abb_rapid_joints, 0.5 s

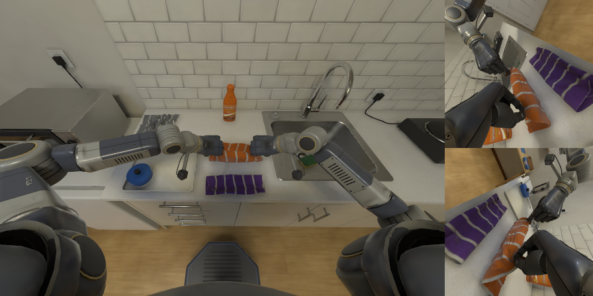R joints 65 58 -86 108 75 -58 -64, 482 -142 1036, 50 0 -86, 1 100 0, 0, tips 12 44 124, 17 54 126, 6 45 63, -10 43 56, -22 42 51. L joints 43 80 -101 107 66 -38 -29, 482 33 1035, 50 0 -87, 0 100 0, 0, tips 15 -40 125, 18 -55 127, 7 -45 63, -10 -43 56, -22 -42 51. Torso joints 685. Base. Head 0 52. Camera 109 -1 1540, 62 0 -78, 0 -100 0
T_ROB_R: MoveAbsJ [64.8,58.5,-85.7,107.9,75.3,-58.5,-64.2], vmax, fine, tool0;
T_ROB_R: g_MoveTo 0.0;
T_ROB_R: Set_thumb [11.6,43.7,123.9];
T_ROB_R: Set_index [17.1,54.3,126.2];
T_ROB_R: Set_middle [6.4,44.7,62.6];
T_ROB_R: Set_ring [-10.1,42.7,55.8];
T_ROB_R: Set_little [-21.8,41.6,50.9];
T_ROB_L: MoveAbsJ [43.3,79.5,-100.5,106.9,66.2,-37.6,-29.3], vmax, fine, tool0;
T_ROB_L: g_MoveTo 0.0;
T_ROB_L: Set_thumb [14.7,-40.1,124.9];
T_ROB_L: Set_index [18.1,-54.8,126.7];
T_ROB_L: Set_middle [6.7,-44.9,62.7];
T_ROB_L: Set_ring [-10.1,-42.6,55.8];
T_ROB_L: Set_little [-21.8,-41.8,51.0];
Set_torso [684.9];
Set_base [0.0,0.0,0.0];
Set_head [-0.1,51.5];

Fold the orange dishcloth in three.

T_ROB_R: MoveAbsJ [70.9,53.1,-93.0,109.9,71.4,-56.8,-66.5], vmax, fine, tool0;
T_ROB_R: g_MoveTo 0.6;
T_ROB_R: Set_thumb [17.0,64.0,115.1];
T_ROB_R: Set_index [19.8,32.6,115.6];
T_ROB_R: Set_middle [6.4,44.8,62.5];
T_ROB_R: Set_ring [-10.2,42.9,55.4];
T_ROB_R: Set_little [-21.4,41.6,51.0];
T_ROB_L: MoveAbsJ [45.2,73.6,-105.3,109.1,57.2,-37.3,-25.7], vmax, fine, tool0;
T_ROB_L: g_MoveTo 0.5;
T_ROB_L: Set_thumb [16.7,-56.0,119.1];
T_ROB_L: Set_index [19.6,-37.1,119.4];
T_ROB_L: Set_middle [6.7,-44.6,63.3];
T_ROB_L: Set_ring [-10.0,-42.6,55.7];
T_ROB_L: Set_little [-21.1,-40.9,51.6];
Set_base [0.1,0.2,0.0];
